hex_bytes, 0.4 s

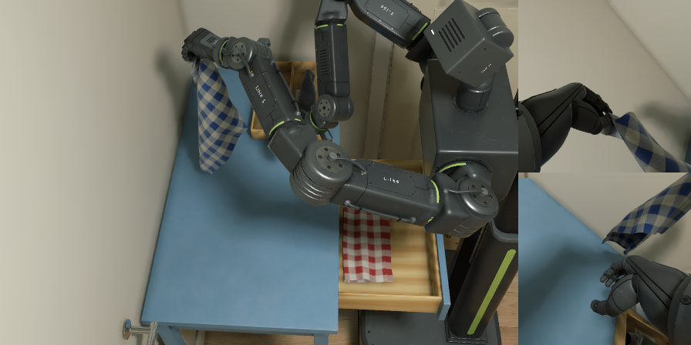R 0 1232 994, 0 100 0, -98 0 21, 34, tips 13 16 104, 18 62 105, 4 63 105, -10 63 102, -23 65 92. L -210 911 1041, -43 83 36, 63 56 -54, 0, tips 13 -38 102, 18 -48 105, 3 -47 104, -11 -43 102, -23 -45 92. Base. Camera 2154, -6 79 60, 100 8 0

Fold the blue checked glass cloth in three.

7FC80A7E98028407F295F8008008008008008008008008008008008008008008007CC8347DA7FD830847FFF800800800800800800800800800800800800800800800800800800
